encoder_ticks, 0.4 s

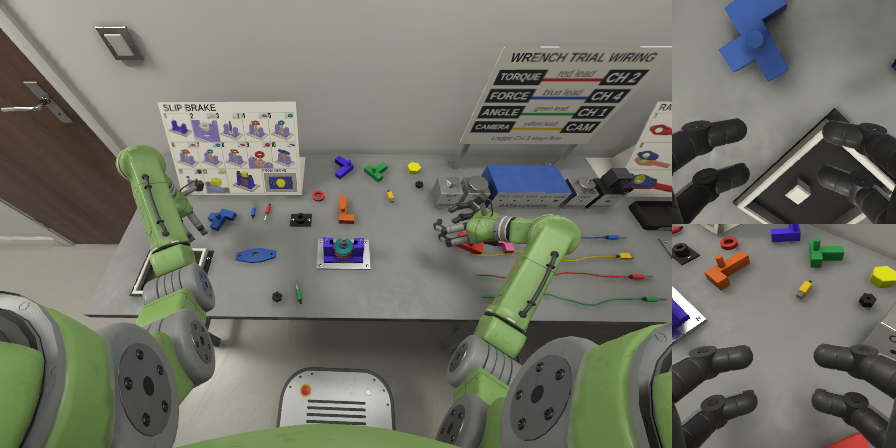R joints 35 -12 45 74 88 -115 58, 534 -290 120, 54 55 -63, 71 -70 0, 40, tips 19 -28 131, 18 28 131, -18 28 131, -18 -28 131. L joints 29 25 16 70 57 -143 70, 520 434 78, 0 0 -100, -74 -68 0, 51, tips 18 34 133, 18 -33 133, -18 -33 132, -18 33 133. Torso joints 723. Base. Head 2 57. Camera 96 -9 757, 55 3 -84, 3 -100 -1
2444,1911,2564,2892,3044,741,2705,40,19,-28,131,18,28,131,-18,28,131,-18,-28,131,2377,2329,2226,2847,2695,415,2848,51,18,34,133,18,-33,133,-18,-33,132,-18,33,133,723,0,0,2048,2071,2694

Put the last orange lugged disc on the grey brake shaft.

2447,1910,2565,2893,3047,738,2705,40,19,-28,131,18,28,131,-18,28,131,-18,-28,130,2377,2322,2233,2852,2702,406,2855,51,18,33,132,18,-33,133,-18,-34,133,-18,34,133,723,55,78,2053,2070,2694
